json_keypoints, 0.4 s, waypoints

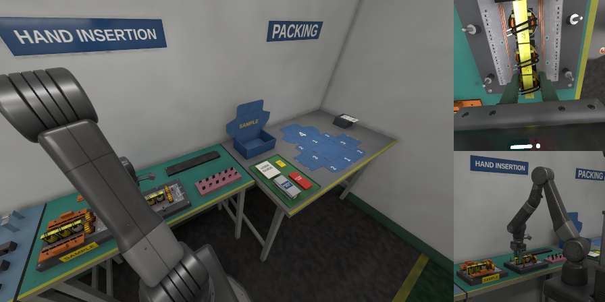R 469 65 60, 0 0 -100, -100 1 0, 32. Base. Camera -96 -45 701, 67 -41 -62, -52 -85 0
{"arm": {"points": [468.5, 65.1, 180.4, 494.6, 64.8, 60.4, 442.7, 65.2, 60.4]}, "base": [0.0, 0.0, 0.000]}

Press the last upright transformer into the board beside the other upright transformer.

{"arm": {"points": [467.5, 65.0, 168.3, 477.1, 64.8, 48.3, 457.1, 64.9, 48.4]}, "base": [-0.2, -0.2, 0.000]}
